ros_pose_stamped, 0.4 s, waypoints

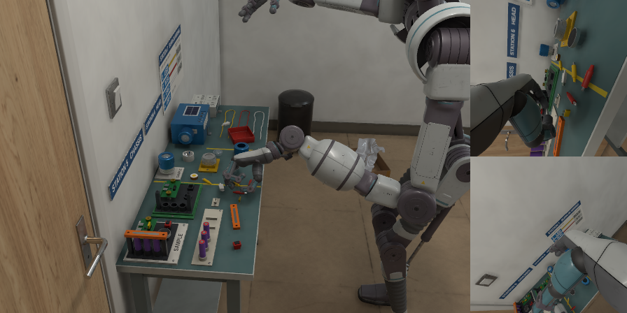R 603 25 1373, 46 73 -51, 70 -65 -30, 119, tips 21 -14 152, 30 130 154, 6 130 155. L 652 284 851, 29 68 -68, -95 25 -16, 7, tips 24 -38 133, 26 -78 135, 9 -54 92. Base. Camera 504 1614 1807, 10 -85 -52, -99 -11 -1
right_pose: {position: {x: 0.6032, y: 0.0248, z: 1.3728}, orientation: {x: -0.825, y: -0.278, z: -0.382, w: 0.312}}
right_gripper: {position: 0.1190}
right_thumb: {thumb_x: 0.0213, thumb_y: -0.0136, thumb_z: 0.1519}
right_index: {index_x: 0.0299, index_y: 0.1296, index_z: 0.1536}
right_middle: {middle_x: 0.0057, middle_y: 0.1302, middle_z: 0.1545}
left_pose: {position: {x: 0.6516, y: 0.2840, z: 0.8511}, orientation: {x: -0.585, y: 0.704, z: 0.183, w: 0.359}}
left_gripper: {position: 0.0072}
left_thumb: {thumb_x: 0.0237, thumb_y: -0.0385, thumb_z: 0.1331}
left_index: {index_x: 0.0261, index_y: -0.0781, index_z: 0.1353}
left_middle: {middle_x: 0.0090, middle_y: -0.0540, middle_z: 0.0923}
base: {forward: 0.0000, left: 0.0000, turn_left: 0.000}

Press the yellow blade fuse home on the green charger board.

right_pose: {position: {x: 0.6035, y: 0.0254, z: 1.3725}, orientation: {x: -0.825, y: -0.278, z: -0.382, w: 0.312}}
left_pose: {position: {x: 0.6530, y: 0.2845, z: 0.8488}, orientation: {x: -0.627, y: 0.630, z: 0.247, w: 0.386}}
left_gripper: {position: 0.0079}
left_thumb: {thumb_x: 0.0237, thumb_y: -0.0377, thumb_z: 0.1334}
left_index: {index_x: 0.0259, index_y: -0.0782, index_z: 0.1354}
left_middle: {middle_x: 0.0089, middle_y: -0.0540, middle_z: 0.0925}
base: {forward: 0.0000, left: 0.0001, turn_left: 0.000}
